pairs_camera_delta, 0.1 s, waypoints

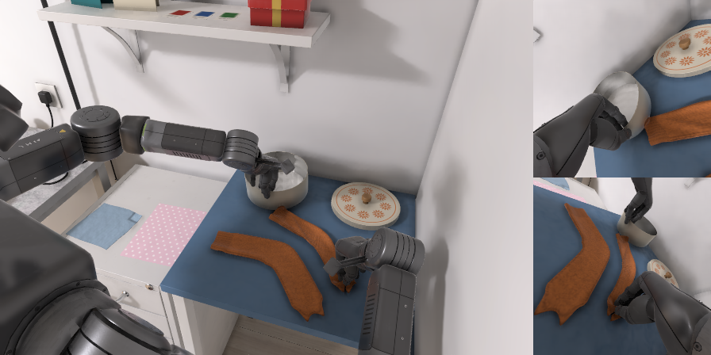R 169 217 811, 0 79 62, -26 -60 76, 0, tips 14 41 125, 20 51 126, 5 50 126, -13 47 122, -27 49 110. L 3 37 982, 0 78 63, -42 57 -71, 0, tips 18 -38 124, 20 -52 124, 4 -50 125, -12 -62 121, -26 -45 107. Base. Camera 681, 0 -80 -60

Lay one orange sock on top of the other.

R: position x=+0 y=+0 z=+1 rotation rx=+0.0 ry=+0.1 rz=+0.5 thumb thumb_x=+1 thumb_y=-6 thumb_z=-1 index index_x=+1 index_y=+10 index_z=+0 middle middle_x=-1 middle_y=+11 middle_z=-1 ring ring_x=-1 ring_y=+16 ring_z=+0 little little_x=-1 little_y=+15 little_z=+1 | L: position x=+0 y=+2 z=+2 rotation rx=-1.2 ry=+0.3 rz=-0.4 grip=+1 thumb thumb_x=+0 thumb_y=+1 thumb_z=+0 index index_x=+0 index_y=-1 index_z=+0 middle middle_x=+0 middle_y=-1 middle_z=+0 ring ring_x=+0 ring_y=-1 ring_z=+0 little little_x=+0 little_y=-1 little_z=+0 | base forward=-1 left=+0 turn_left=+0.0
